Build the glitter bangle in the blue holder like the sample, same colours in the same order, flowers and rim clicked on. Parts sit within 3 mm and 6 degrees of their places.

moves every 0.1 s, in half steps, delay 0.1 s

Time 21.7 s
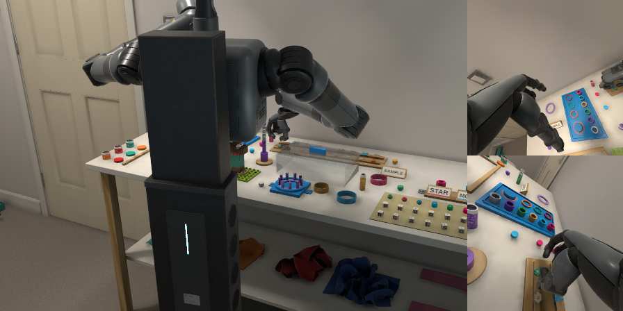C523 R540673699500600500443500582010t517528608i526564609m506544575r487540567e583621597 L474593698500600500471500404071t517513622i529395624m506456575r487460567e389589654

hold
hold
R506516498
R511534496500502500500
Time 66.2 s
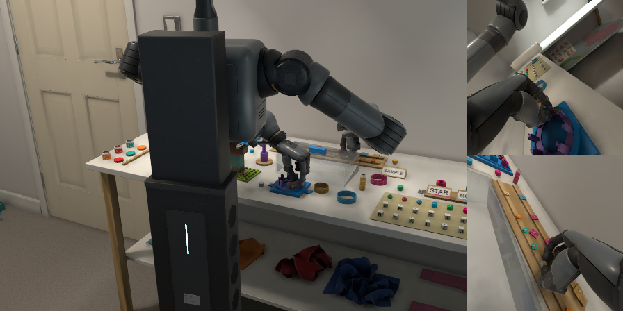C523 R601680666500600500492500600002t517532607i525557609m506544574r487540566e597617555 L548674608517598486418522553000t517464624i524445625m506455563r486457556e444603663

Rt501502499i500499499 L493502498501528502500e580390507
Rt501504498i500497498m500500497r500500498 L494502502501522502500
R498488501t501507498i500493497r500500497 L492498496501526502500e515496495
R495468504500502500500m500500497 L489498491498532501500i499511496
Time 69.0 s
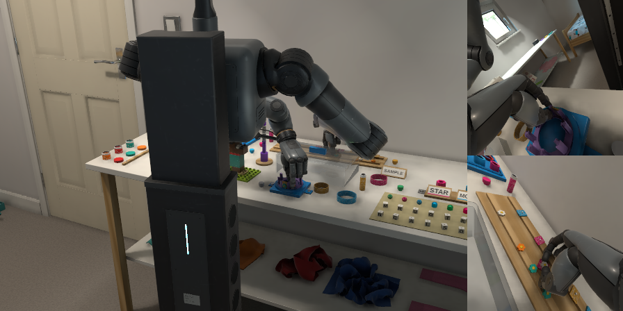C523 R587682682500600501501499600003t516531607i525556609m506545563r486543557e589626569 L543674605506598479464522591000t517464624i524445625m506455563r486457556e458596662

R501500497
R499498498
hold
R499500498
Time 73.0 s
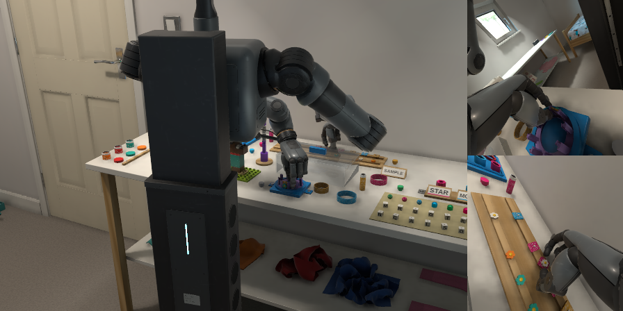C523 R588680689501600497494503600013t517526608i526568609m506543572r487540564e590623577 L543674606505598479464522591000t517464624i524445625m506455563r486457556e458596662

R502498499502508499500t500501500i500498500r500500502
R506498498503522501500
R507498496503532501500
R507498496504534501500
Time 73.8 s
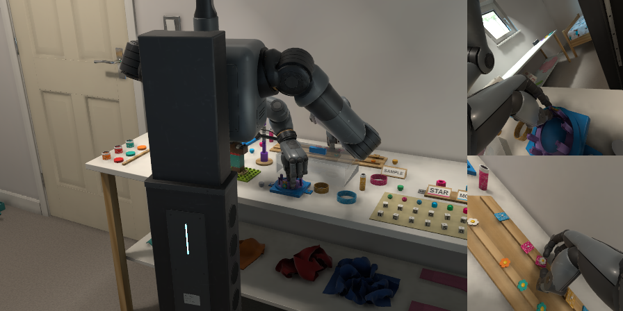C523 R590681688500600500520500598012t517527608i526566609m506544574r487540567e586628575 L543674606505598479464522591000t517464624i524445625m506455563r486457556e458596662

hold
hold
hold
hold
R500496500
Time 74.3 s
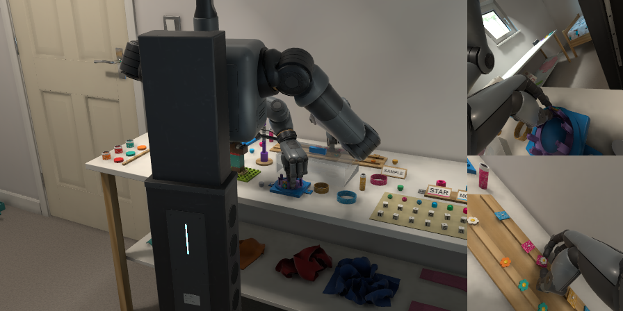C523 R589681688500600500520500598012t517527608i526566609m506544574r487540567e586628575 L543674606505598479464522591000t517464624i524445625m506455563r486457556e458596662

R500494500
R499496503500502500500
R497498505500504500500
R497502505
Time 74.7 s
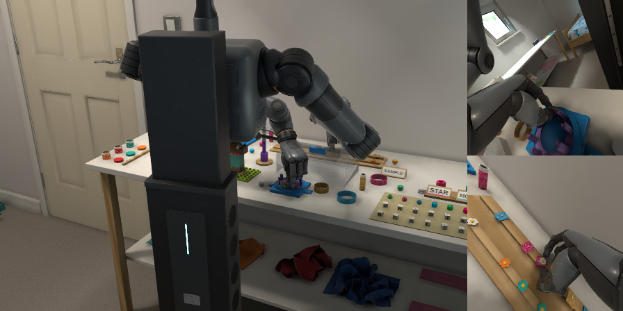C523 R589680688500600500520500598012t517527608i526566609m506544574r487540567e586628575 L543674606505598479464522591000t517464624i524445625m506455563r486457556e458596662

R499504503
R498504501
hold
hold
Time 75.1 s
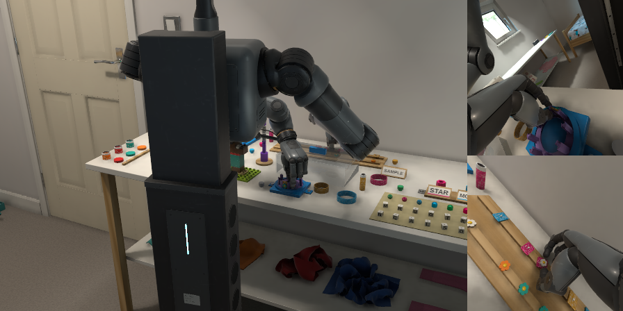C523 R589681689500600500521500598012t517527608i526566609m506544574r487540567e585629576 L543674606505598479464522591000t517464624i524445625m506455563r486457556e458596662

hold
hold
Rt500504500i499495500 Lt502494498i500505498
Lt499500500i500501500
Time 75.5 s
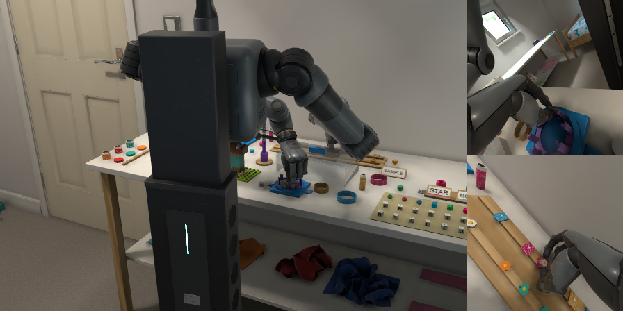C523 R589681689500600500521500598011t517527608i526565609m506544574r487540567e585629576 L543674606505598479464522591000t517464624i524445625m506455563r486457556e458596662

Ri499495500 Lt500501500i500499500
R502500499t500502500i499495500 Lt500501500i500498500
Rt500499499i500498499 Lt501502500i500498500
Rt501502498i500497498m500500497r500500497 Lt501502500i500497500
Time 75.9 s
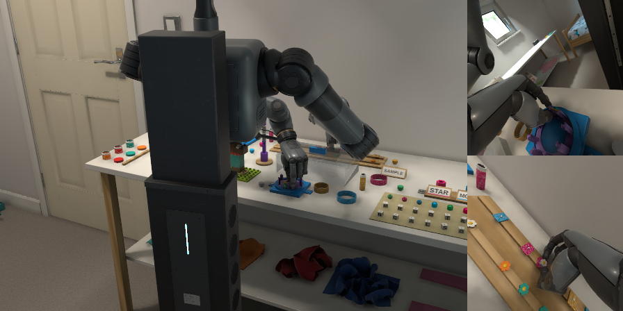C523 R589681689500600500521500598007t517529608i525561610m506544574r487540567e585629576 L543674606505598479464522591001t516466624i524443625m506455563r486457556e458596662

Lt501507500i501493500m500501504r500501504
Rt501504499i500496499m500500497r500500497 Lt500505500m500502507r500501505
Rm500500497r500500497 Lm500502507r500501505
Rm500500497r500500497 Lm500500506r500501505
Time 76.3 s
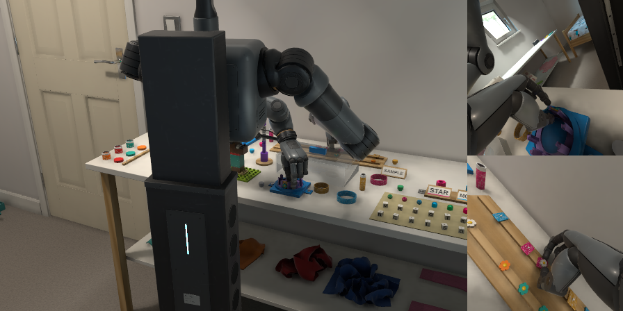C523 R589681689500600500521500598007t517529608i525560609m506544571r487540564e585629576 L543674606505598479464522591008t517472624i525437625m506457569r487458560e458596662

Rm500500497r500500497 Lm500499505r500501505
Lr500501504
Rm500500497r500501498
Lr500500501
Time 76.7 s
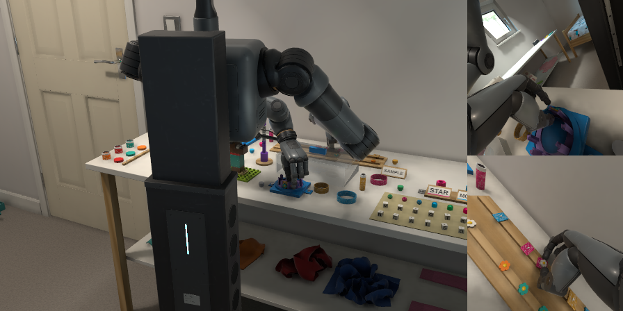C523 R589681689500600500521500598007t517529608i525560609m506544567r487540560e585629576 L543674606505598479464522591009t517472624i525436625m506456574r487460566e458596662

Le497506499
Rm500500499r500501499 Le490522495
Le485530492
L500488500e486520496
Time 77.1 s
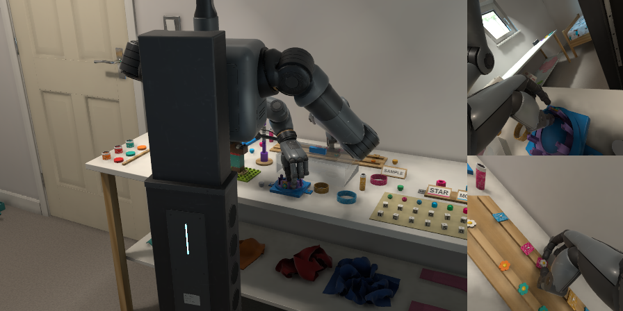C523 R589681689500600500521500598007t517529608i525560609m506544566r487542559e585628576 L543674606505598479464522591009t517472624i525436625m506456574r487460566e457598662

L500466500e489496506
L502450506501494497500
L505444515500480494500
R500490500 L506444525496470489500
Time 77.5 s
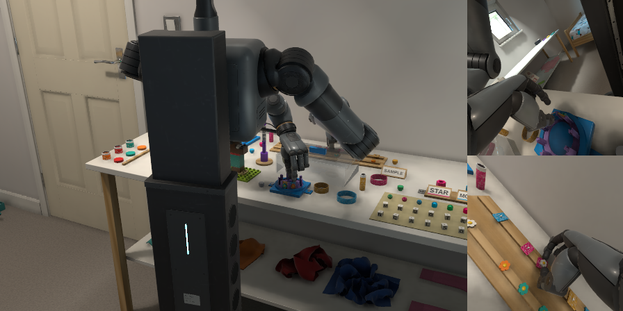C523 R589681689500600500521500598007t517529608i525560609m506544565r487542558e585628576 L544664607509597479458522588009t517472624i525436625m506456574r487460566e452596664

R499470498501500504500 L507448534496466487500
R498448494502498512500 L510452537498464486500
R494438483505494522500 L512454538498464488500e459460518
R491436473507492529500 L512456538498466488500e465454516
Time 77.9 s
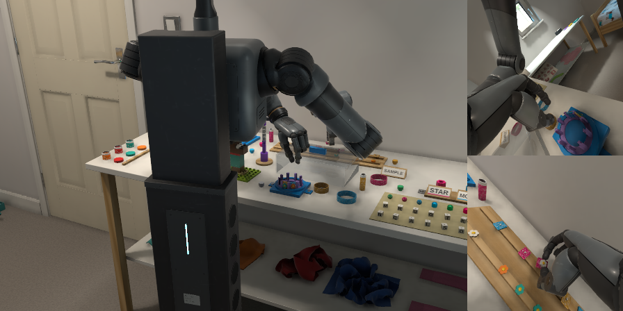C523 R589673688494600501520500598007t517529608i525560609m506544565r487542558e587627575 L546654614522596481442528576009t517472624i525436625m506456574r487460566e443592668

R491440467509492533500 L513456540498466486500e464462512
R489440466507492534500 L513456540498466486500e459486505
R485442467507490534500 L512456538498466486500e452528495
R483442468509490535500 L512456538498466486500
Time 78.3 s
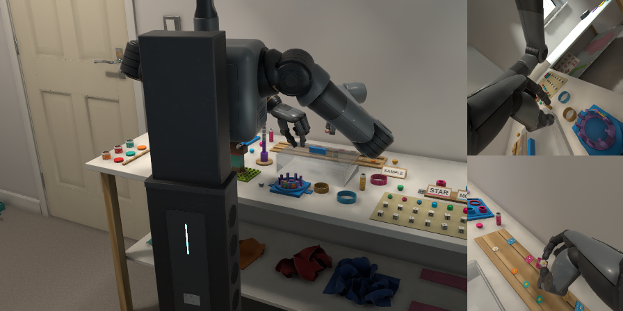C523 R585660681470595506515498599007t517529608i525560609m506544565r487542558e592624566 L549644623536593487427536559009t517472624i525436625m506456574r487460566e435584670

R485444467509492535500 L514458542498464486500
R485444467507492534500 L517458545498464486500
R484446465507490534500 L517460545498464486500
R484446465507490534500 L516460543498464486500
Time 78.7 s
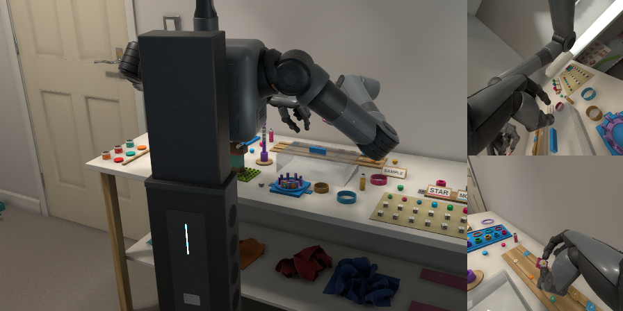C523 R581647674447584510510495599007t517529608i525560609m506544565r487542558e593622559 L553635632547588496419545537009t517472624i525436625m506456574r487460566e425600665

R484446465509492533500 L516460543498464486500
R482446466509492533500 L516458543498464486500
R482448466507490534500 L516460543498464486500
R483452468506490532500 L519462544500466487500
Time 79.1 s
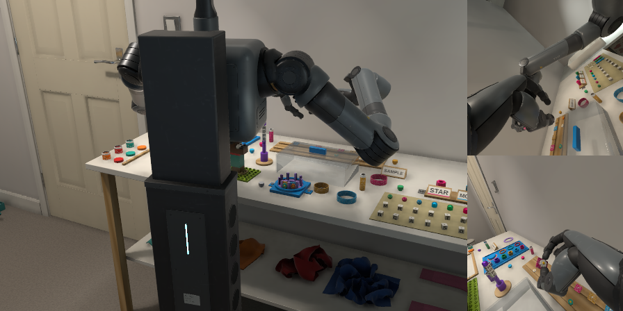C523 R576635667427568511505490599007t517529608i525560609m506544565r487542558e591623553 L556626642555583508417554514009t517472624i525436625m506456574r487460566e423616656

R483458474506492530500 L519462546500464487500
R488470483505496522500 L521464544498464486500
R495486491 L521466544498466486500
L523472543500466487500
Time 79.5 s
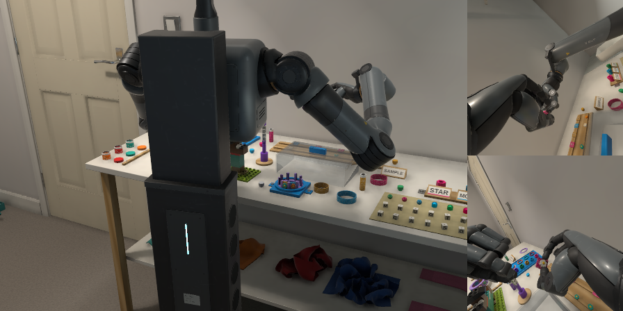C523 R573626662416553510503486599007t517529608i525560609m506544565r487542558e589626550 L560617653559578521422561491009t517472624i525436625m506456574r487460566e430627647

R498500501500498500500 L523482539499470490500e543526465
L519490527499478492500e532512481
L510496511501490496500
hold
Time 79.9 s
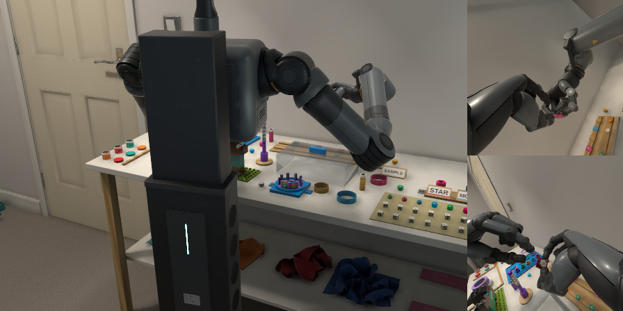C523 R573626662415552509502486599007t517529608i525560609m506544565r487542558e588626550 L564614661559574532429566476009t517472624i525436625m506456574r487460566e438633640

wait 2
L500500500
hold
Ri500496497
hold
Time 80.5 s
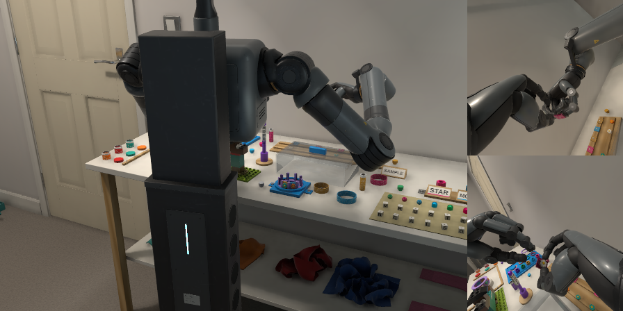C523 R573626662415552509502486599007t517529608i525560609m506544565r487542558e588626550 L564614661559574532429567476009t517472624i525436625m506456574r487460566e439633640

L502504499
L508516499497500497500
L515526501495502497500
L516528503e503502495
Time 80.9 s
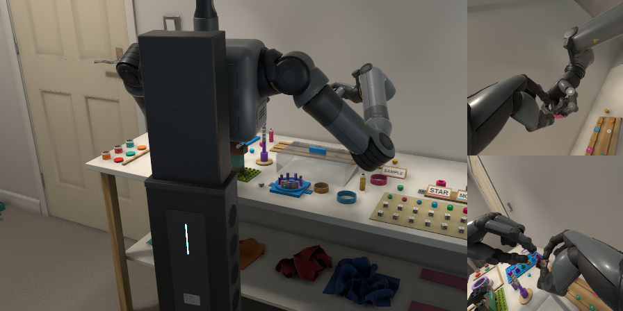C523 R573626662415552509502486599007t517529608i525560609m506544565r487542558e588626550 L566616661560574531430567475009t517472624i525436625m506456574r487460566e439634638

L516526505497500499500e502496506
R500500500 L515522506e503494510
L510518505e502494508
L505508503
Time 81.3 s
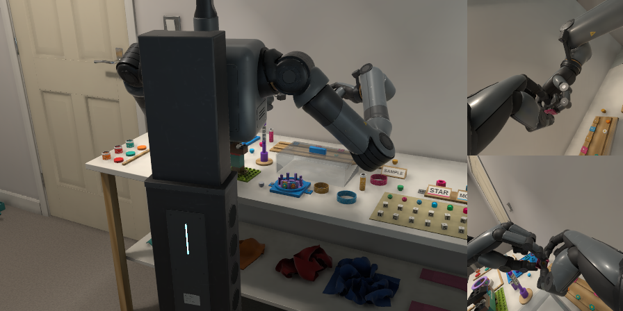C523 R573626662415552509502486599007t517529608i525560609m506544565r487542558e588626550 L569621662560574530430567475009t517472624i525436625m506456574r487460566e440633639

hold
hold
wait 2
Lt500494500i499506500
L502500499
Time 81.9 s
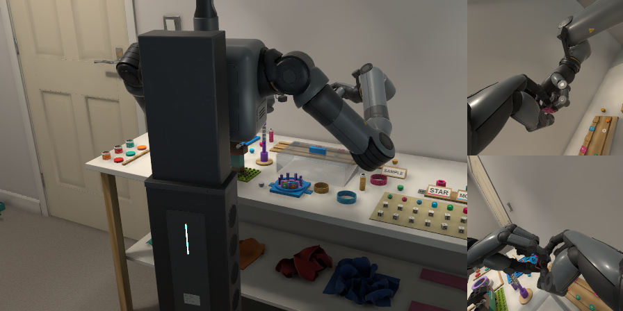C523 R573626662415552509502486599007t517529608i525560609m506544565r487542558e588626550 L569622662560574530430567475009t517472624i525436625m506456574r487460566e440633639

Lt500494500i499506500
Lt500494500i499506500
Lt500495500i499506500
Lt500498499i500503499
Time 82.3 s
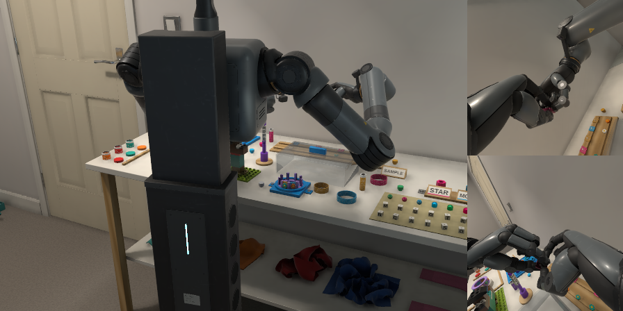C523 R573626662415552509502486599007t517529608i525560609m506544565r487542558e588626550 L570622662560574530430567475000t517466624i524442626m506456574r487460566e440633639

L500500500t501494498i500506497m500500499r500500499
L500500500t501490496i499510495m500500497r500500497
Lt501489496i499511495
Li499511496m500500497r500500497
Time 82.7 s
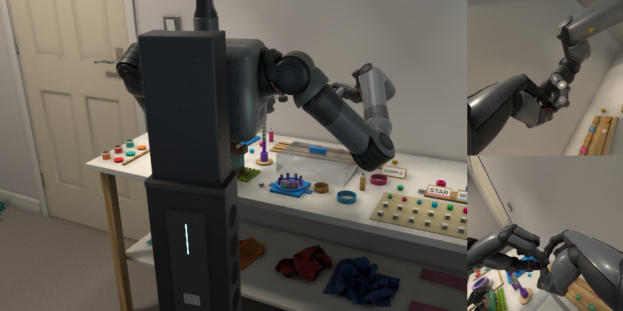C523 R573626662415552509502486599007t517529608i525560609m506544565r487542558e588626550 L570622662560574530430567475000t516464624i524444625m506456573r487460565e440633639

Lt502489497m500500497r500500497
Lt503489497m500500497r500500497
Lm500500497r500500497
Rt500502499i500498499 Lm500500497r500500497
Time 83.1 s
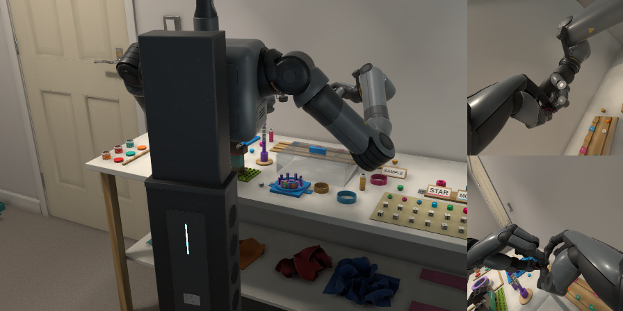C523 R573626662415552509502486599007t517529608i525560609m506544565r487542558e588626550 L570622662560574530430567475000t516464623i524444625m506456569r487460561e440633639

Rt500501500i500499500 Lm500500497
Rt500499500i500501500 Lm500500497r500499498
Rt500498500i500502500 Lm500500497
Rt500497500i500503500 Lm500499498r500499499
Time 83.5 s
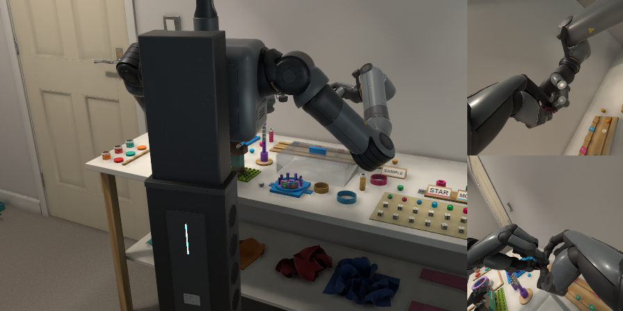C523 R573626662415553509502486599007t517528608i525560609m506544565r487542558e588626550 L570622662560574530430567475000t516464623i524444625m506456565r487459558e440633639

Rt500499500i500504500m500500502r500499502 Lr500499499
Rm500500505r500499505 Lr500499499
Rt500501500m500499507r500499506 Lr500499499
R509500501m500500506r500499505 L490500495501502502500
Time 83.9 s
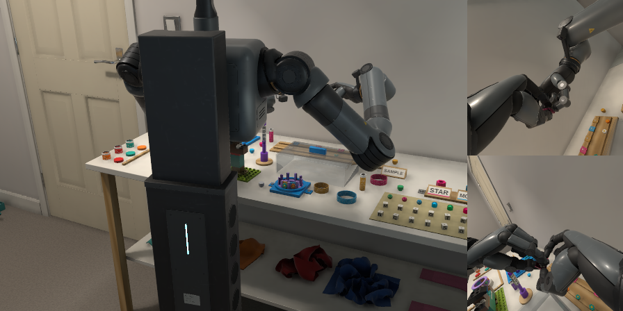C523 R573626662415552509502486599011t517527608i526564609m506544567r487541561e588626550 L570622662560574530430567475000t516464623i524444625m506455564r487458557e440633639

R528498503499500498500m500500504r500500503 L470502485499506504500
R536506507501496491500r500500502 L458512468499512509500
R528524514504490480500m500500502 L459530446497522518500
R514538518505486471500m500500501 L465542432497528524500
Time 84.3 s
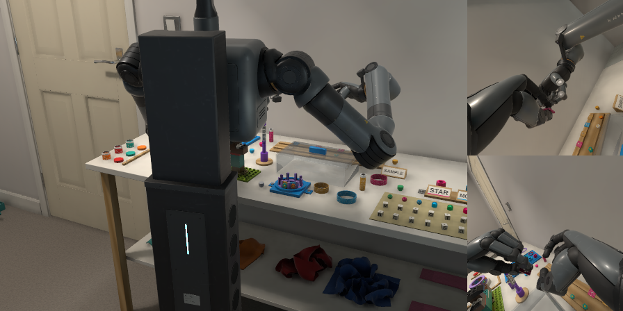C523 R578627662417555508501486599010t517527608i526564609m506544574r487540566e590625553 L564623658559576527427565478000t516464623i524444625m506455564r486457556e434632641

R507544521505484469500 L472548427497528524500
R502546520506484468500 L475552424497528524500
R502546518506486468500 L478554425495530525500e491464537
R502546518506486468500 L478554427496530527500
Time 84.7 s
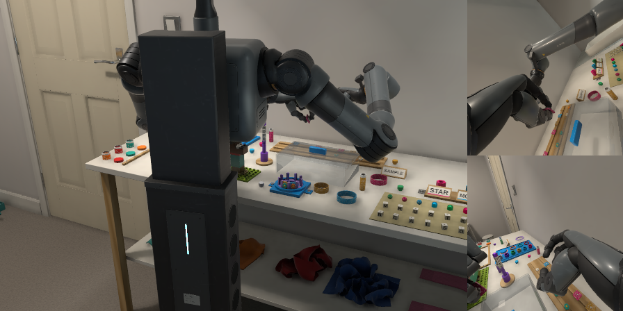C523 R580637666430572502486484598010t517527608i526565609m506544575r487540566e592623559 L558633642549586514414551493000t516464623i524444625m506455564r486457556e428627647

R500544519506486467500 L480554427496530527500t503489497
R498546520504486467500 L482556426495530525500
R497546518505486469500 L483556430497528524500
R497548518506484468500 L484560432497528524500
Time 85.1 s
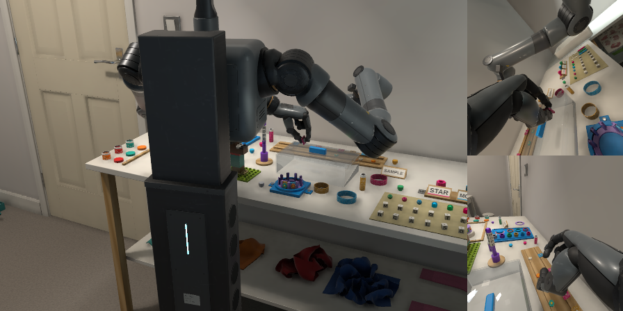C523 R581647670449586498471485595010t517527608i526565609m506544575r487540566e593622564 L553646625534594502407534512000t516464624i524444625m506455564r486457556e429620654

R497548516506484468500 L485564435495528525500
R497546516506486468500 L487562447496524520500
R497548516506486468500 L494558468498518513500
R495548516505486469500 L498542486498510507500
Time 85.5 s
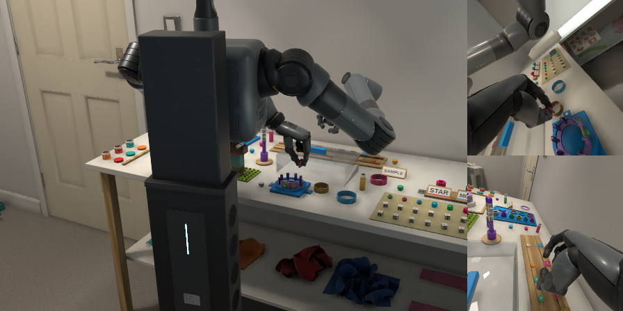C523 R581658674472596497457490589010t517527608i526565609m506544575r487540566e593622568 L549660611517598495407518531000t516464624i524444625m506455564r486457556e436616657

R494550515505486469500 L498520494499504504500
R496548512506486473500
R496546508506490479500 Lt504489497
R497536503504494486500 L500500500
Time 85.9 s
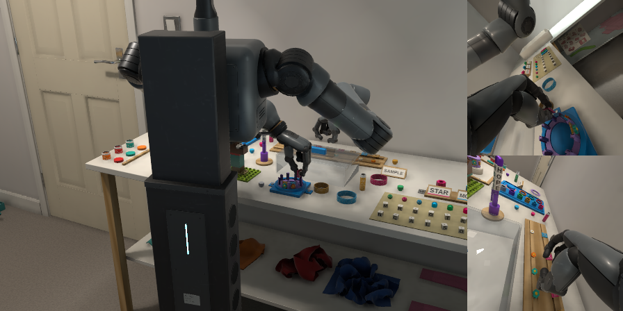C523 R581669677494600499445498584010t517527608i526565609m506544575r487540566e592623571 L549666609513599494407514535000t516464624i524444625m506455564r486457556e439616657

R498518501
hold
hold
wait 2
R499516498 L499504498504494507500
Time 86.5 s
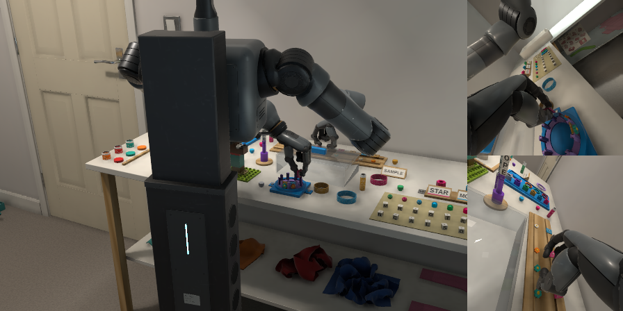C523 R581674678500600500443500582010t517527608i526565609m506544575r487540566e591624571 L549666609513599494407515535000t517464624i524444625m506455564r486457556e439616657

R499530498 L499510496509490514500
R502532499500502500500 L501508496508494510500
R500524500
R500514500 L499504503
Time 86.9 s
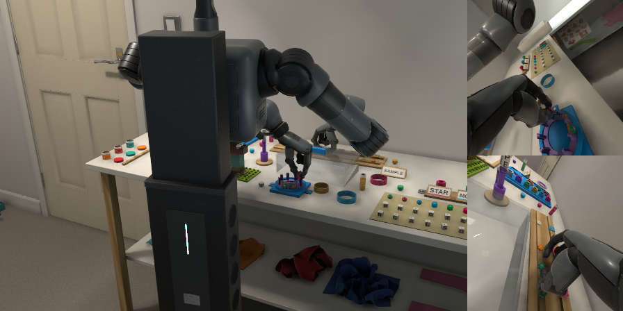C523 R581679677500600500443500582010t517527608i526565609m506544575r487540566e590625571 L549667609507600498405507531000t517464624i524444625m506455564r486457556e442617656

L499506503
L500508500
L501508497
L500506500
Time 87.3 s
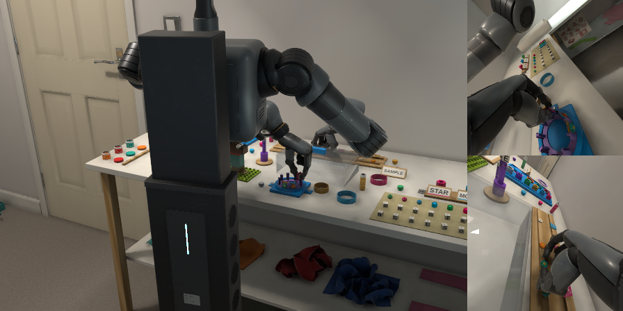C523 R581681677500600500444500583010t517527608i526565609m506544575r487540566e590625572 L548669609507600499405507531000t517464624i524444625m506455564r486457556e442617655

hold
Lt502489497
hold
hold
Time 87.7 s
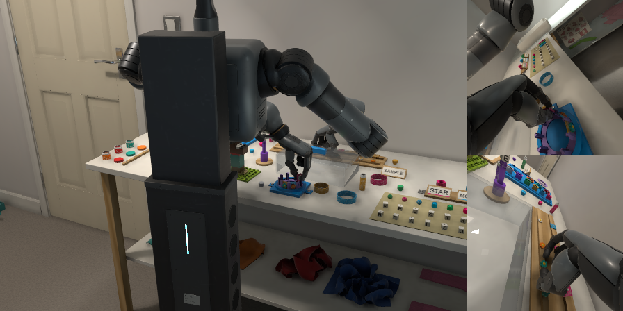C523 R581681677500600500444500583010t517527608i526565609m506544575r487540566e590625572 L548669609507600499405507531000t517464624i524444625m506455564r486457556e441617655

hold
hold
Rt500505499i499495500 L500514500t503489496
R497498499 L500526500
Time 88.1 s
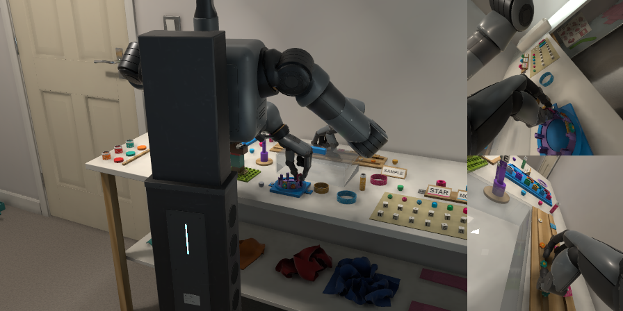C523 R581681677500600500444500583010t517527608i526565609m506544575r487540566e590625572 L548669609507600498405507531000t516464624i524444625m506455564r486457556e441617655

Rt500504500i499495500 L497524497500510500500
R500500500t500502500i499495500 L494516494500522500500e513472519
Ri499495500 L494508494500530500500
Rt500502500i499495500 L492502496500534500500
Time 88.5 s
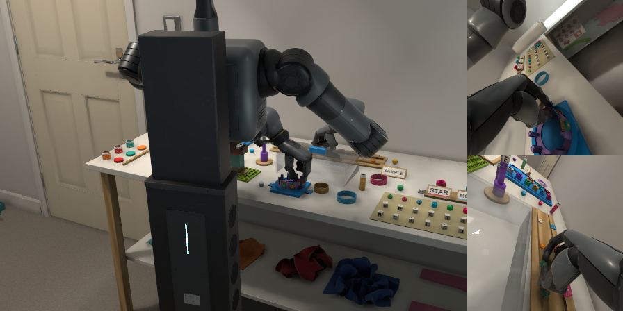C523 R581681677500600500444500583002t517532608i525558609m506544575r487540566e590625571 L548674608507600498408507539000t516464623i524444625m506455564r486457556e442616656

Rt500500499i500499499 L492500494500536500500
R500498500t501503498i500498497m500500498r500500499 L492500494500536500500
R504484499m500500497r500500497 L490500495500534500500
R515468499t501505498i500495498m500500497 L490500495500534500500
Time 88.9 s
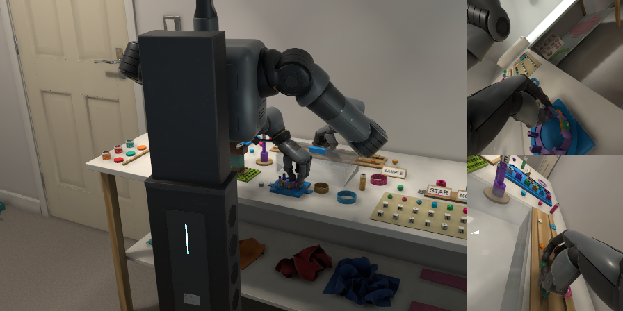C523 R581681677500600500444500583002t517532607i525557609m506544574r487540566e590625571 L546674607506600497422507562000t516464623i524444625m506455564r486457556e448605662

R542470501t501506498m500500497r500500497 L490500495499536503500
R571480504i500494498m500500497r500500497 L491500497499536503500
R589488507t501507498i500493497m500500497 L491500497500534500500t504490497
R589490507m500500497r500500497 L491500497500530500500
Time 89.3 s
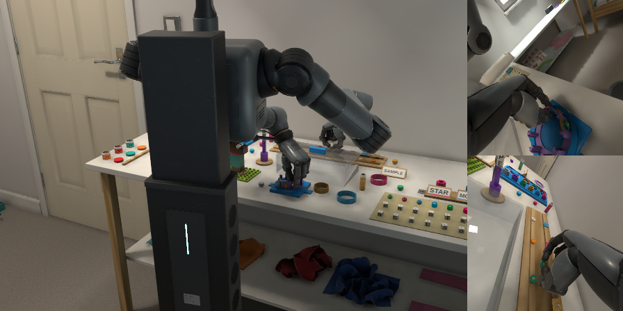C523 R593675678500600500444500583002t517532607i525557609m506544570r487540562e593621574 L544674606505600495443507582000t516464623i524444625m506455564r486457556e455595664

R573490505500498500500 L495498497500518500500e512492498
R553492502m500500497r500501497
R530494501 Lt502489497
Rm500500497r500501498
